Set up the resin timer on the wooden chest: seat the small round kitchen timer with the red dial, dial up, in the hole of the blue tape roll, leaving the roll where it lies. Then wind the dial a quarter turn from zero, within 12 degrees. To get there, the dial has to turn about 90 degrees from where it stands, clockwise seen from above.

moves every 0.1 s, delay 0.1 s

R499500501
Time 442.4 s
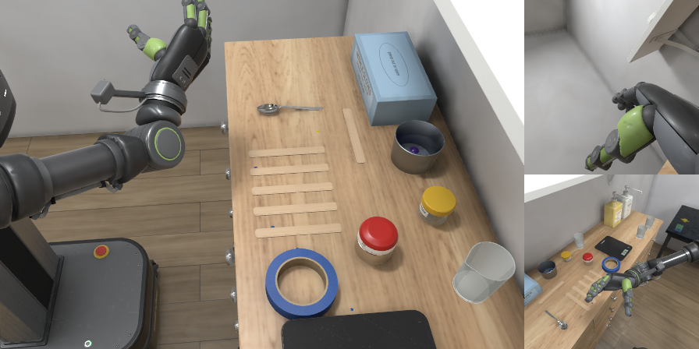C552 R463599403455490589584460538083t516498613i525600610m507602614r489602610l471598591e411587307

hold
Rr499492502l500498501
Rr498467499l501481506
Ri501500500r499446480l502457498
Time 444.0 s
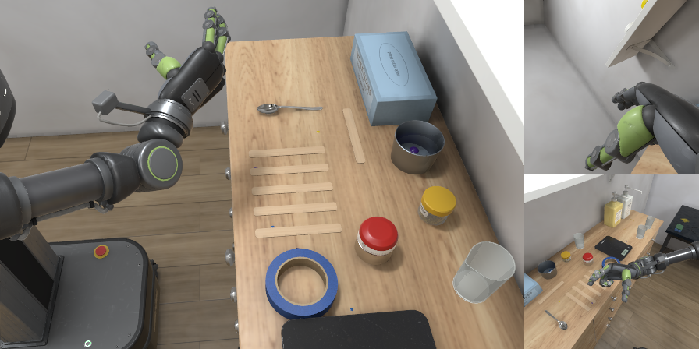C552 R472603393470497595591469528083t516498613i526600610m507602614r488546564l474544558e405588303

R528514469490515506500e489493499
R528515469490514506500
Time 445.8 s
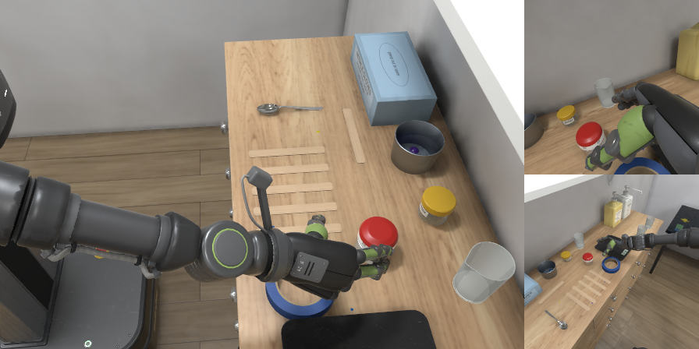C552 R531643331545560566582500443083t516498613i526600610m507602614r488546564l474544558e419583316

R503502497
hold
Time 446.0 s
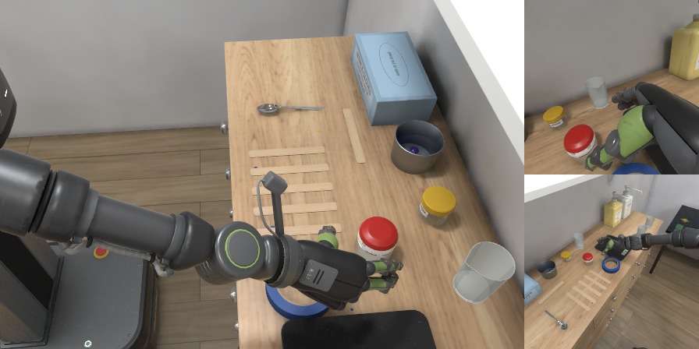C552 R534646328547563562580500440083t516498613i526600610m507602614r488546564l474544558e422584318

hold
hold
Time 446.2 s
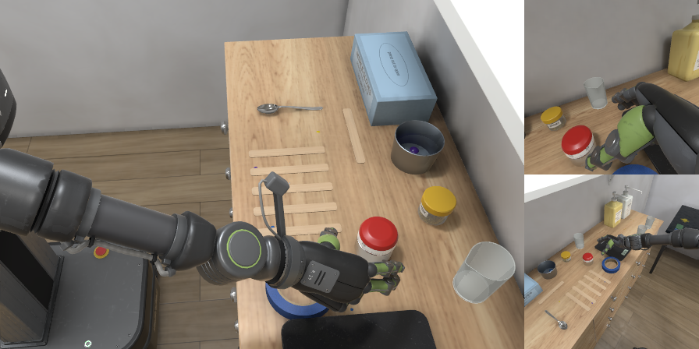C552 R534646328547563562579500439083t516498613i526600610m507602614r488546564l474544558e422584319

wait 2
R498498501
hold
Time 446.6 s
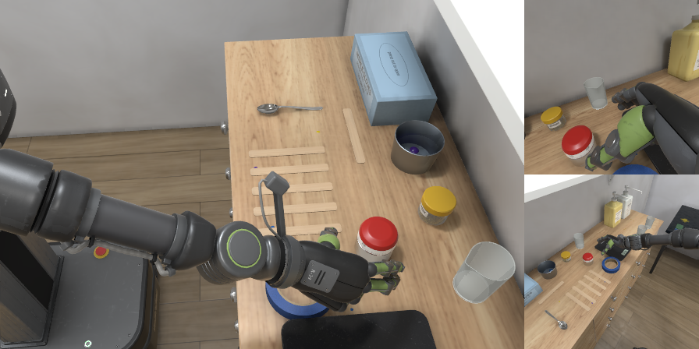C552 R534646328547563562579500439083t516498613i526600610m507602614r488546564l474544558e422584319

hold
hold
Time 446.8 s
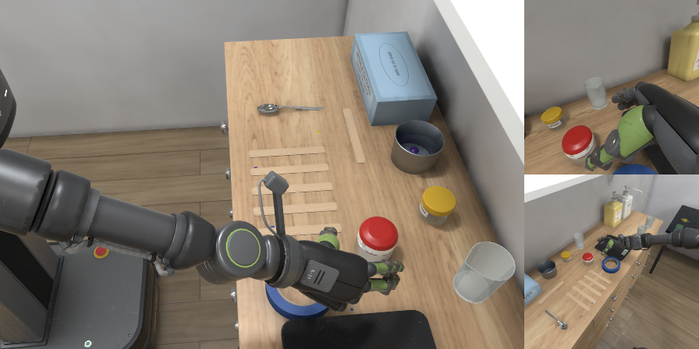C552 R534645328547563562579500439083t516498613i526600610m507602614r488546564l474544558e422584318

R502502506t500503500i500497501m500497500
R505507512t500505500i500496501m500495500
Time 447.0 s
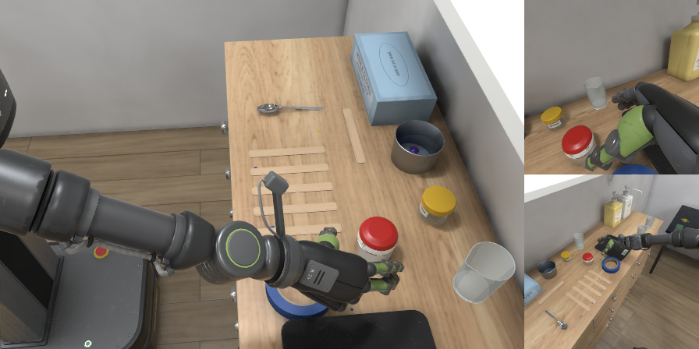C552 R534645328547563562579500439083t516498613i526600610m507602614r488546564l474544558e422584318

R510515520m500495500
R515520526t500504500i500498501m500495500
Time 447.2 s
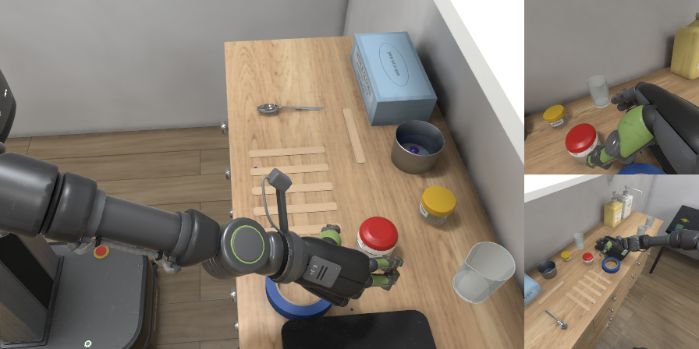C552 R535648331547563562579500439080t516502613i526597611m506599614r488546564l474544558e423586318

R517522526t500504500m500496500
R515521522
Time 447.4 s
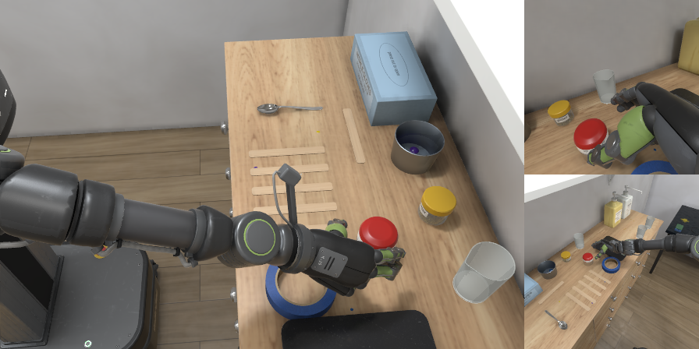C552 R539653337547563562580500439076t516504613i526596611m506596614r488546564l474544558e426591318

R512517518i500498501
R508511512500501499500i500497501
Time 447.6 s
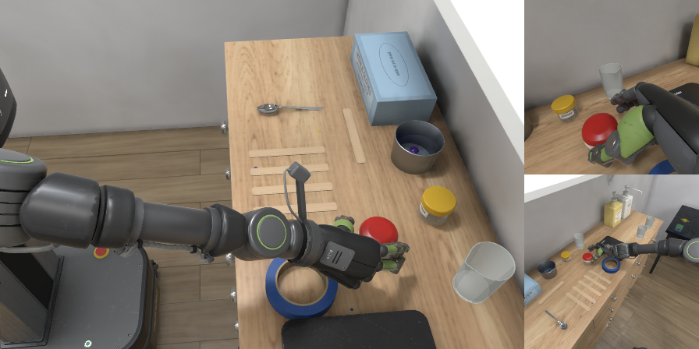C552 R542658342547563562580500439073t516506613i526596611m506594614r488546564l474544558e429597320

R505506509t500502500i500501500m500499500
R503503505t500509500i500498500m500495500r500500498l500500499
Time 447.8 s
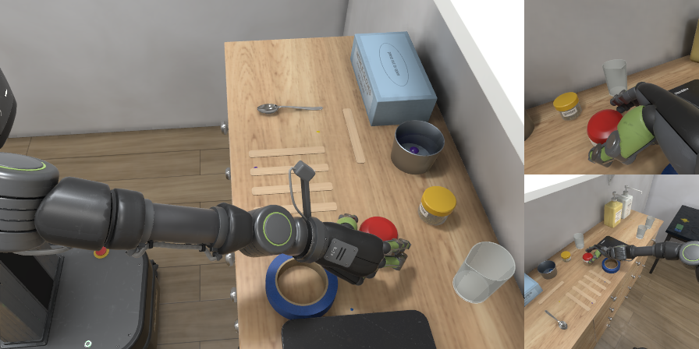C552 R544660344547563561579500439072t516506613i526594612m506594614r488546564l474544558e431601321

Rt500501500i500499500m501500500r500500499
Rt500498500m500501500
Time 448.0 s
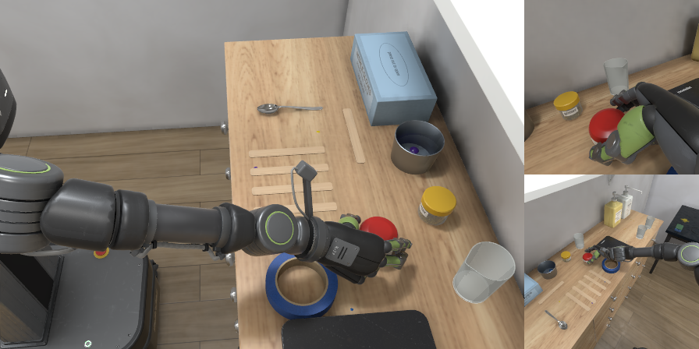C552 R545661345548563561579500439066t516510614i526593612m506592614r488547563l474544558e431603321

Rt500496500m500502500r500500501
Rt500506500i500495501m500493500l500500501
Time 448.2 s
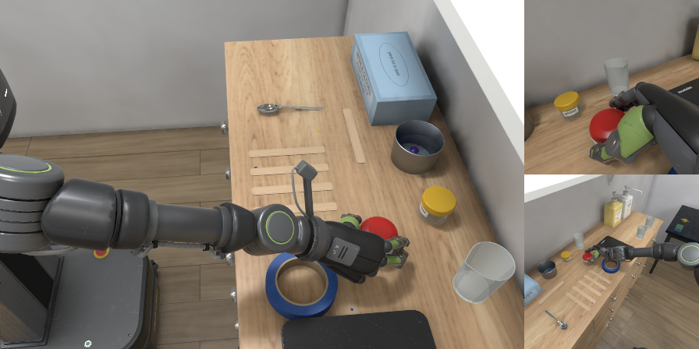C552 R545661345548563561579500439067t516508614i526590613m507593614r488546563l474544557e432603321

Rt500511500i500494501m500488500
Rt500511500i500494501
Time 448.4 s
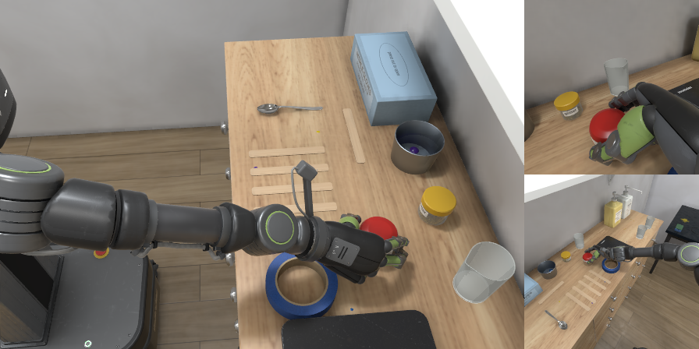C552 R545661345548563561579500439062t516510614i526587613m507590614r488546564l474544558e432603321

Rt500498500i500495501m500499500
Rt500506499i500497500m500497499r500500499l500500499
Rt501516498i499494500m500493499r500500497l501500498
Rt502524496i499492500m500490499
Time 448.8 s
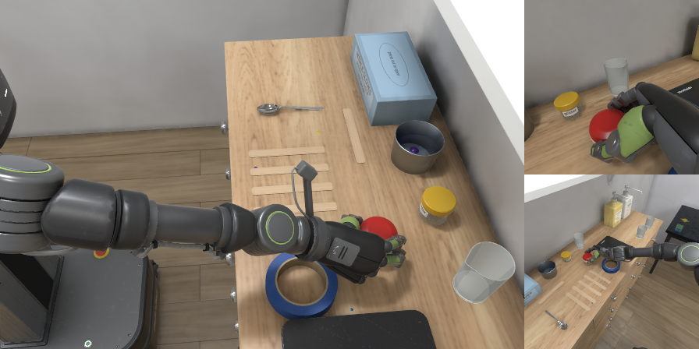C552 R545661345548563561579500439057t516511614i526584614m507586614r488546564l474544558e432603321

Rl501500498
Rt502523496i499490500m500489499r500500498l501500498
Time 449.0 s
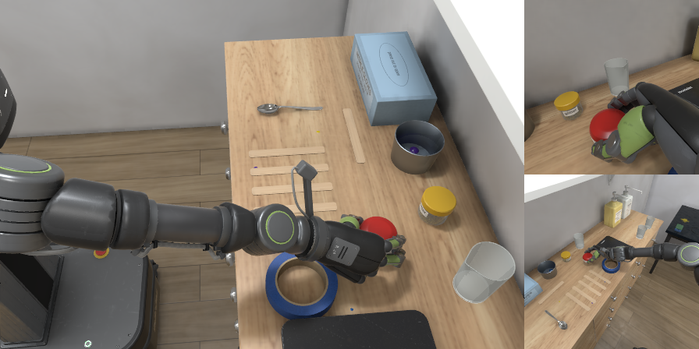C552 R545661345548563561579500439055t516513613i525584613m507586614r488547562l475544557e432603321

Rr500500498
Rr500500498l500500498
Rr500500498l500500498
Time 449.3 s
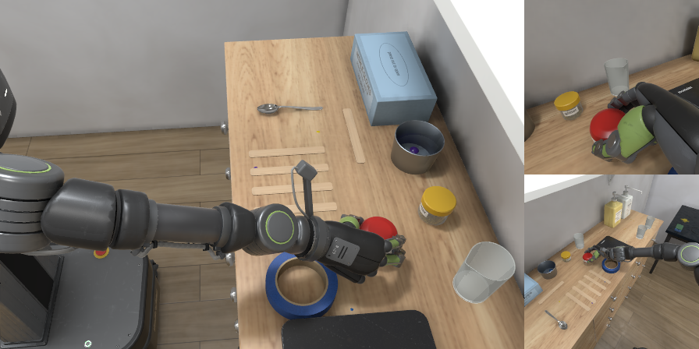C552 R545661345548563561579500439054t516514613i525584613m507586614r488547559l475544555e432603321

hold
R498496500r500500498l500500498
R497489500
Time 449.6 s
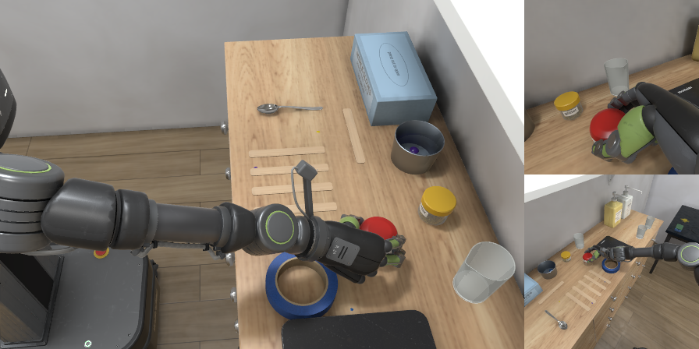C552 R545661345548563561579500439054t516514613i525584613m507586614r488547558l475544553e432603321

R493480497
R484471494500501500500r500500498l500501499e485480485
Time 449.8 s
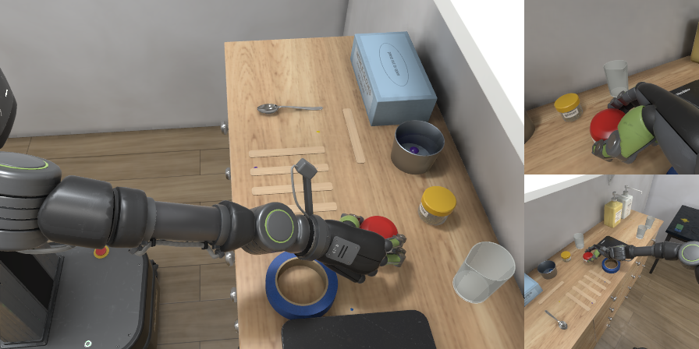C552 R544658344548563561579500439054t516514613i525583613m507586614r488547557l475544552e431601321

R473470488e473483472
R464475483500501500500
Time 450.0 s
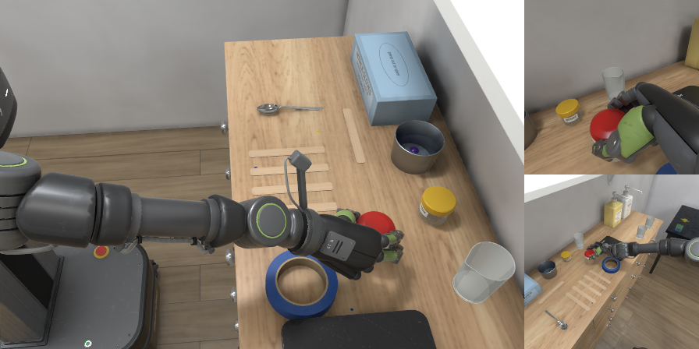C552 R541652342548563561578500438054t516514613i525583613m507586614r488547556l475544552e428597318

R459484480500501500500
R458491480500501500500
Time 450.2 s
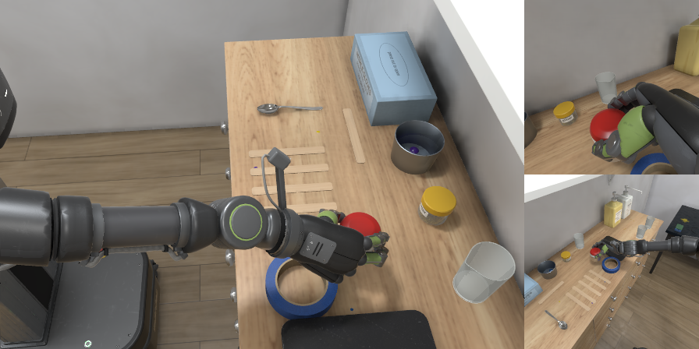C552 R533647338549563560578500437054t516514613i525583613m507586614r488547556l475545552e420595311

R459498481500501500500t503522496r499501499
R461504482500501500500
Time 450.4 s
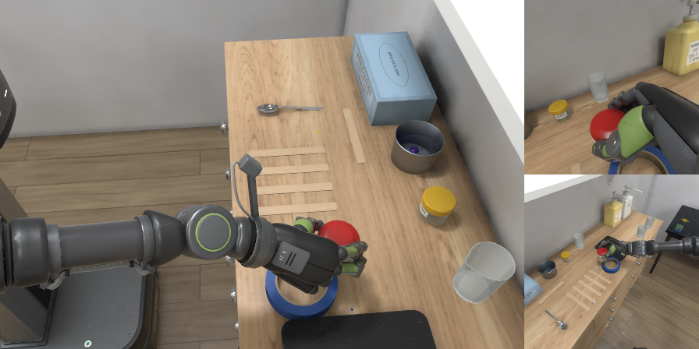C552 R524646333550563559577499436054t516514613i525583613m507586614r488547556l475545551e411595303

R470509487
R482511494
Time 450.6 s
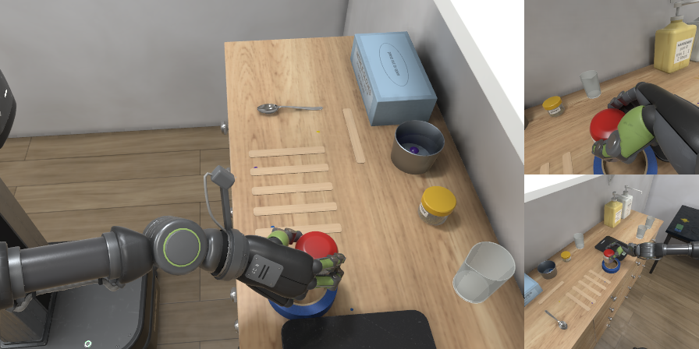C552 R516647329551563559576500435054t516514613i525584613m507586614r488547555l475545551e402600297

R492509498500500500500
R497504501
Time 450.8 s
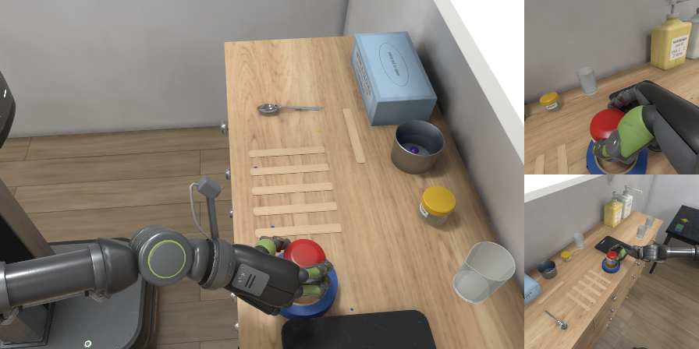C552 R513650328551563559576499435054t516514613i525584613m507586614r488547555l475545551e398604295

hold
hold
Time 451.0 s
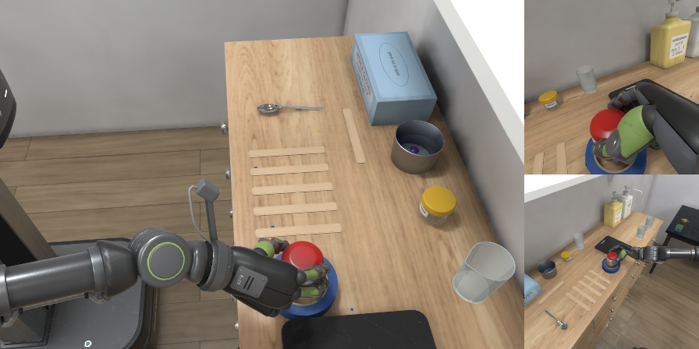C552 R513651328551563559576500435054t516514613i525584613m507586614r488547555l475545551e397605295

hold
R500503500
R501508501
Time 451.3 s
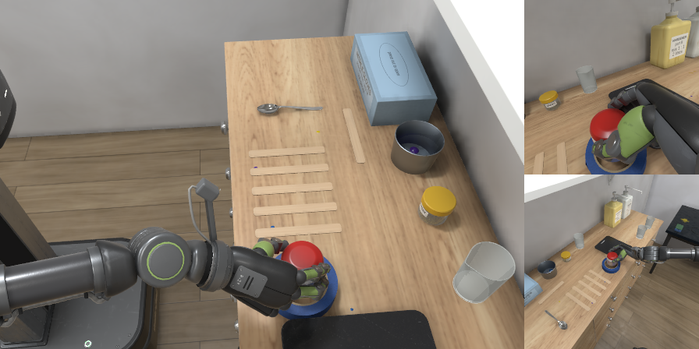C552 R513651328551563559576500435054t516514613i525584613m507586614r488547555l475545551e397605295

R501513501
R501517502
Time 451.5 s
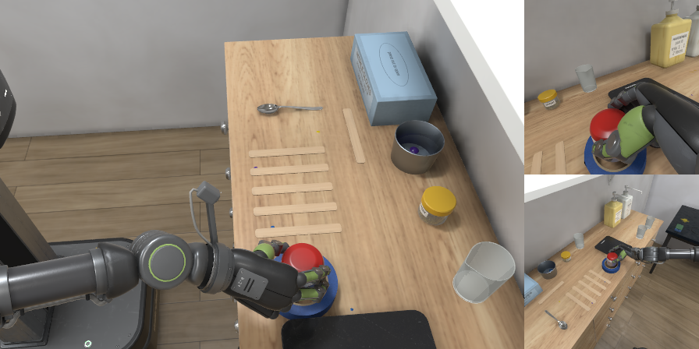C552 R513652328551563559576500435054t516514613i525584613m507586614r488547555l475545551e398605295

R500517502
R499514501
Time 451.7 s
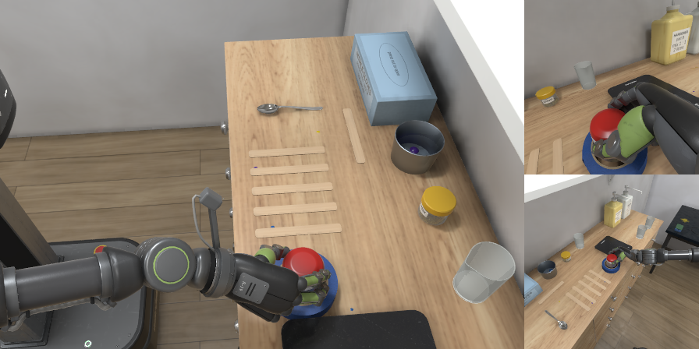C552 R514656328551563559576500435054t516514613i525584613m507586614r488547555l475545551e400605295

R499510500500501500500
R499507501
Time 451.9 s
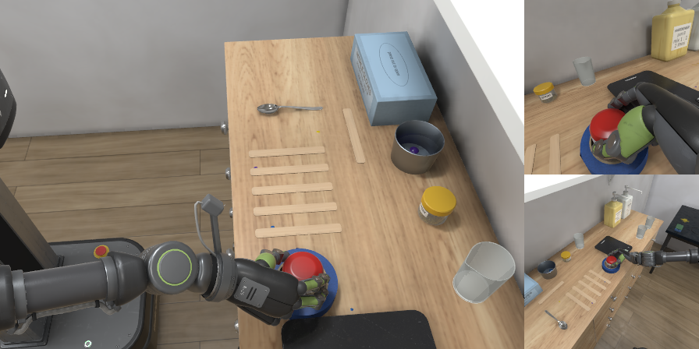C552 R514660328551563559576500435054t516514613i525584613m507586614r488547555l475545551e401606296

R499505501
R499506501
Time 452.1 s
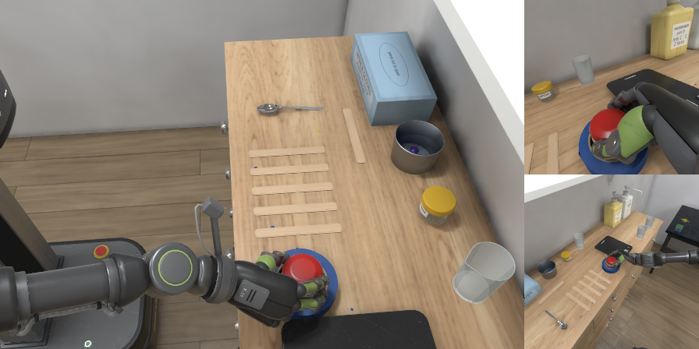C552 R514661328551563559576499435054t516514613i526584613m507586614r488547555l475545551e401607296

hold
hold
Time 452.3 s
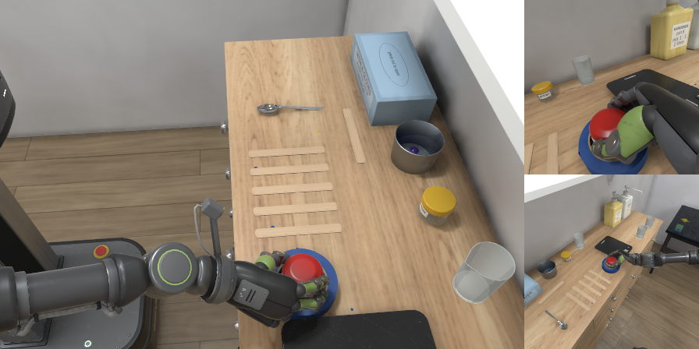C552 R514661328552562559576499435054t517514613i526584613m507586614r488547555l475545551e401607296

R499506501500503502500t502524496i499488501m499488499l500501500
R499506501500507502500t502525495m499487499
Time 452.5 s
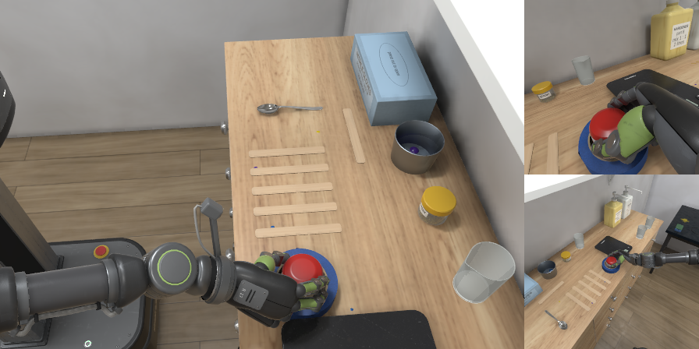C552 R514661328552562559576499435054t517514613i526584613m507586614r488547555l475545551e401607296

R499506501500512501500t502526495
R499506501500516501500
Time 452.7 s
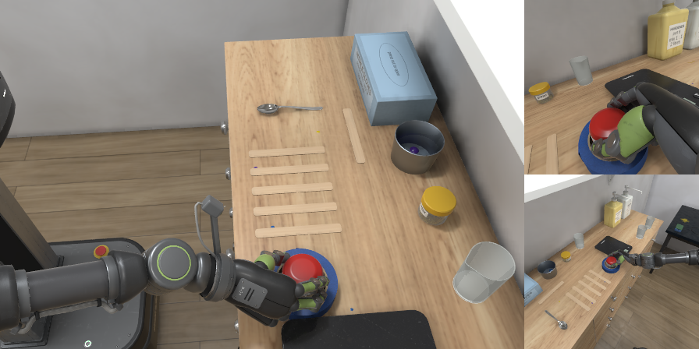C552 R513661328554563556573499431054t517514613i527584614m507586614r487547555l474545551e401607296

R498506502500518501500
R498505502500519501500
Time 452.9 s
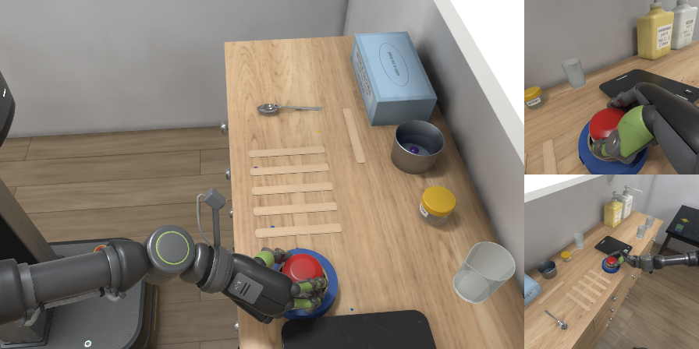C552 R513661328560562550565499424054t517514613i527583614m507586614r487547555l474545551e402607296

R498505502501519502500
R499505501501519502500
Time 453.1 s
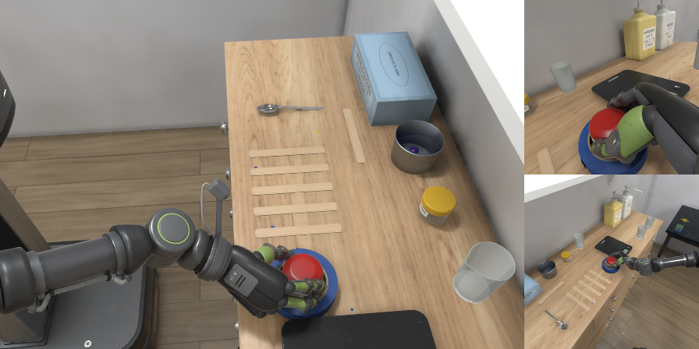C552 R513661328567562541554499416054t517514613i527584614m507586614r487547555l474545551e405606297

R498505501500519501500
R498505501500519501500
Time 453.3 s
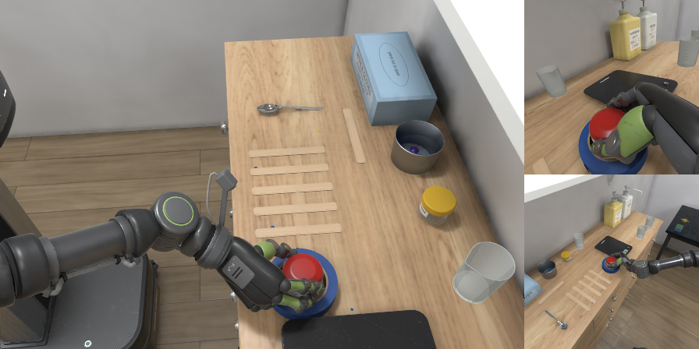C552 R513661328571562532542500409054t517514613i527583614m507586614r487547555l474545551e409605300

R498505501500519502500e523498516
R498505501500519502500
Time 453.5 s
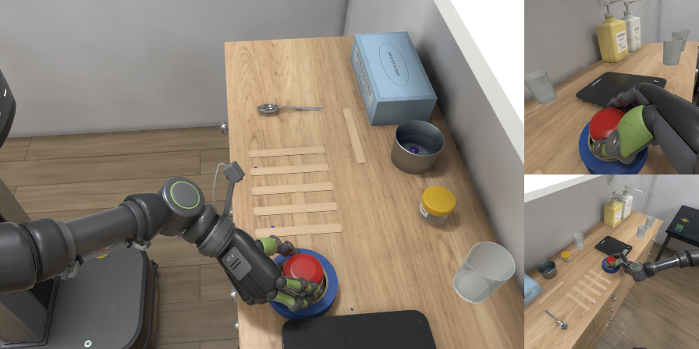C552 R513661328575562522529499404054t517514613i527583614m507586614r487547555l474545551e413603303

R498505501500520501500
R498505501501520501500
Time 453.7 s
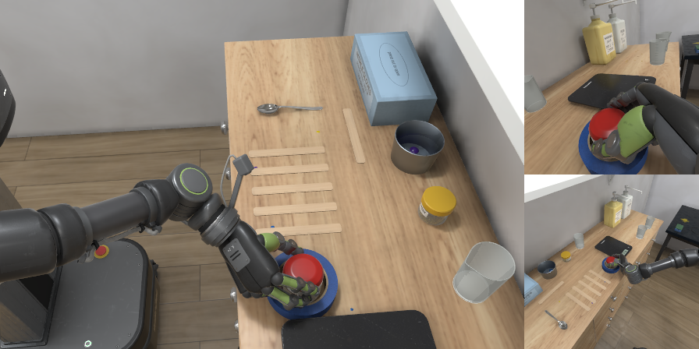C552 R513661328577562512516499401054t517514613i527583614m507586614r487547555l474545551e418603306

R497505501501520502500
R497505501500519502500
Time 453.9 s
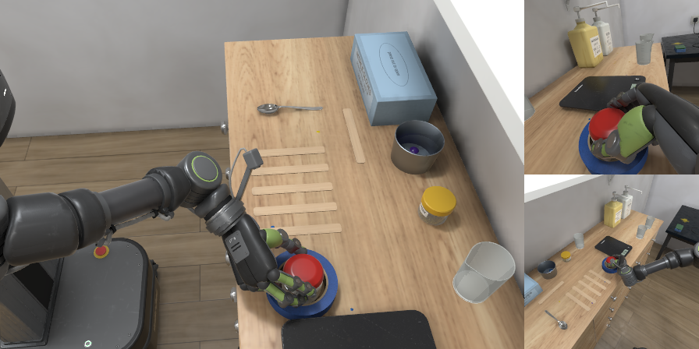C552 R513661328579562501501500400054t517514613i527583614m507586614r487547555l474545551e423603310

R498505501500519501500
R498505501500520501500
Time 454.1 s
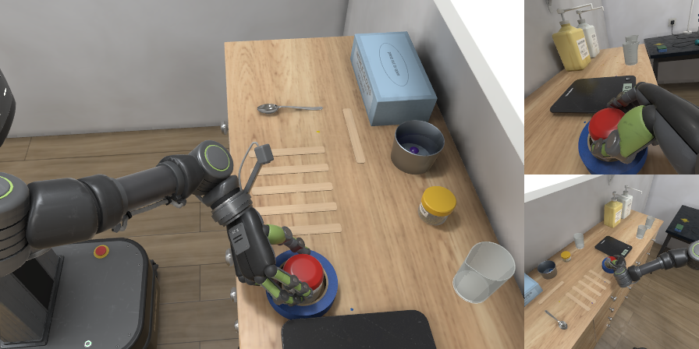C552 R513661329578562490488500401054t518514613i527583614m507586614r487547555l474545551e427603315

R498505501501520502500
R498505501501519502500
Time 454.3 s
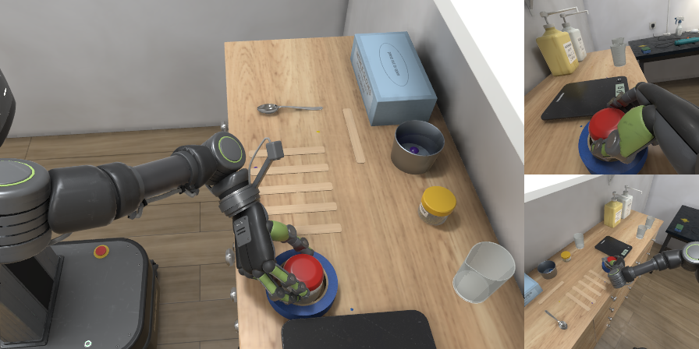C552 R513661329576562479474500404054t518514613i527583614m507586614r487547555l474545551e431604320

R498505501501519501500
R498505501500520501500
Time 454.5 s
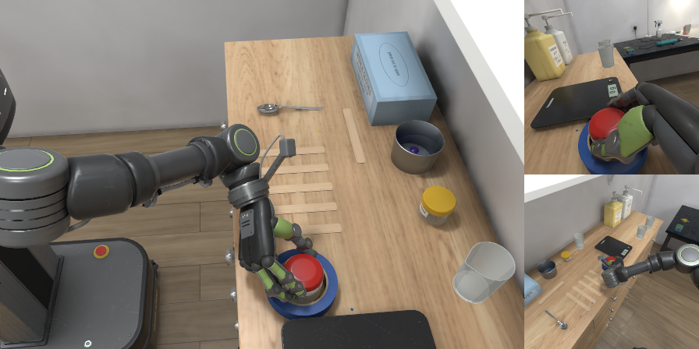C552 R513661329572562469461500408054t518514613i527583614m507585614r487547555l474545551e434605325

R498505501500519501500
R498505501501517501500t500527494i497488500
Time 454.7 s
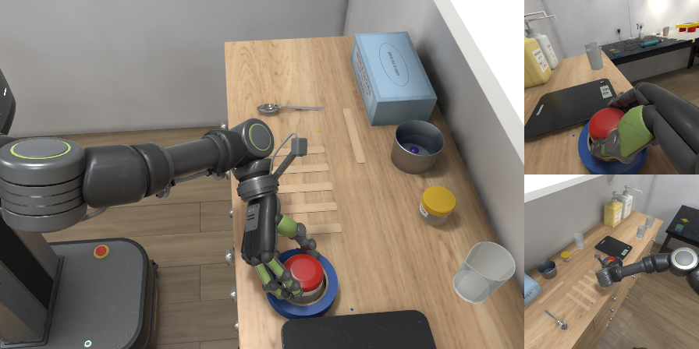C552 R513661329567562459448500415054t518514613i527583614m507585614r487547555l474545551e437607331

R498504501501513501500
R498505501501510501500
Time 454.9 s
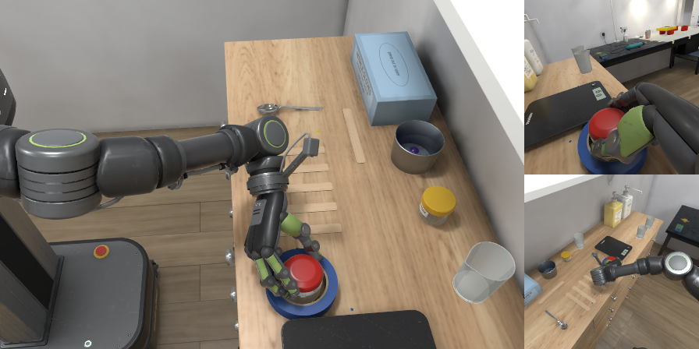C552 R513661329561562451438500422054t518514613i527583614m507585614r487547555l474545551e439609337

R497505500
hold
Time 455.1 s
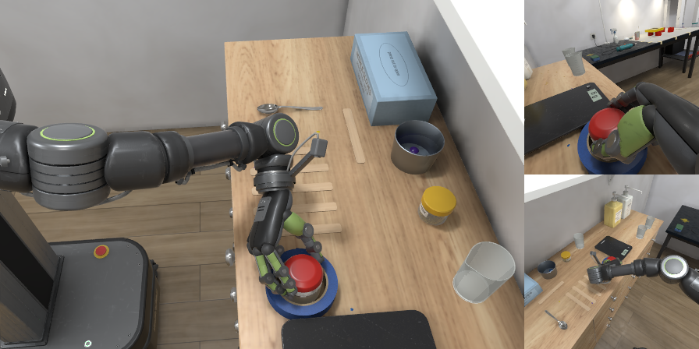C552 R513661329558562446432500427054t518514613i527583614m507585614r487547555l474545551e440611341

hold
R498505500
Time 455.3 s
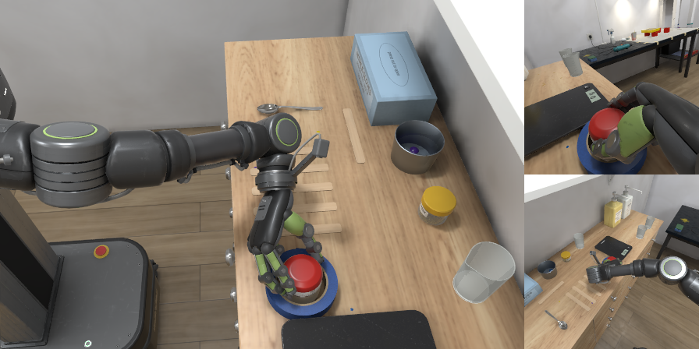C552 R513661329557562446431500427054t518514613i527583614m507585614r487547555l474545551e440611341

Rt500520497i498492500m500491499
R498504500t500507500i499497500m500497500
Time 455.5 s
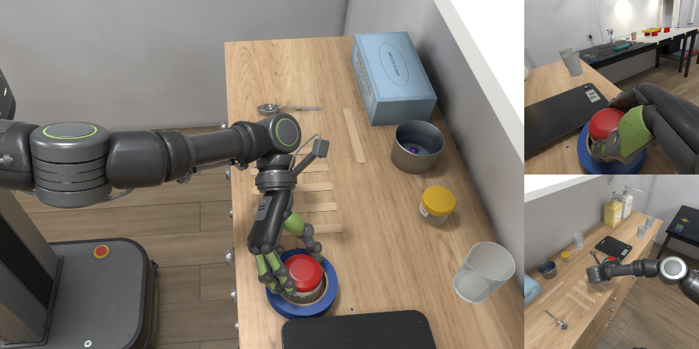C552 R513661329557562446431500427054t518514613i527583614m507585614r487547555l474545551e440611341

R498503500t500499500i500501500m500501500
R498501500t500499500i500501500
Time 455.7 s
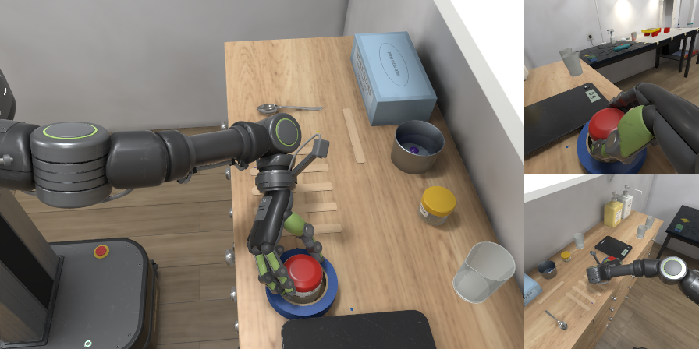C552 R513661329557562446431500427056t518512614i527583614m508585614r487547555l474545551e440611341

R498498500t500499500i500502500m500502500
R499496500t500499500i500502500m500503500
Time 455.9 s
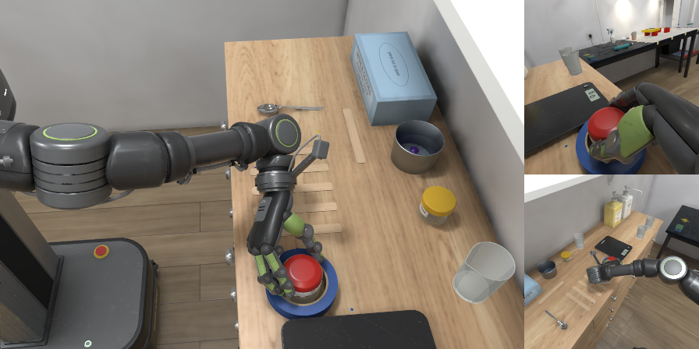C552 R513662329557563446431500427058t518511613i527585613m508586614r487547555l474545551e440611341

R498495501t499496500i500506499m500506500r500500501l500500501
R497492502t499490500i499510498m499511500r500498503l500499503
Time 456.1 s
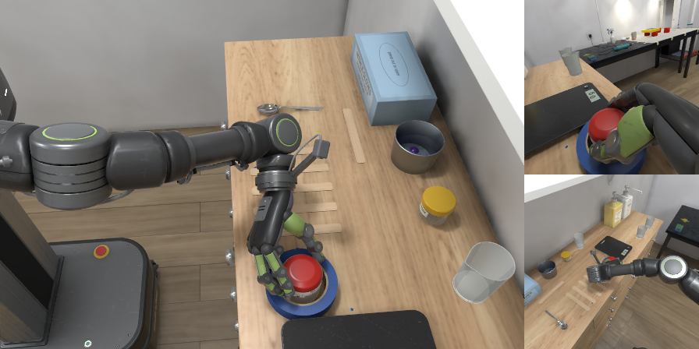C552 R513661329556563446431500427061t518510614i527586613m508588614r487547555l474545551e440611341

R494489504t499487500i499514497m499513500r500499505
R490485509t499490500r500499503l501498503
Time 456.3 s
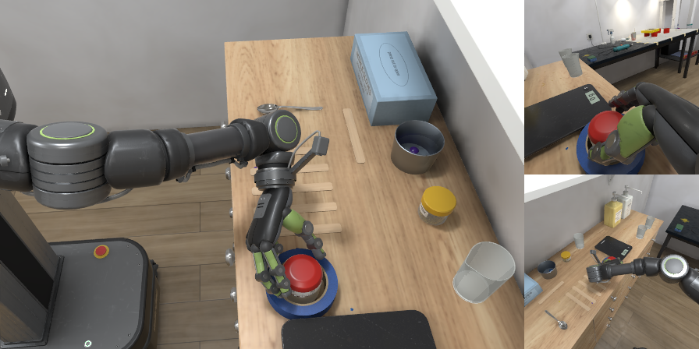C552 R512659329556563446431500428072t517504614i526592612m507595615r488546557l474545553e440610340

R486479514t499496500r500500502l500498503e498482497
R481476520r500500502l500499502e496473500
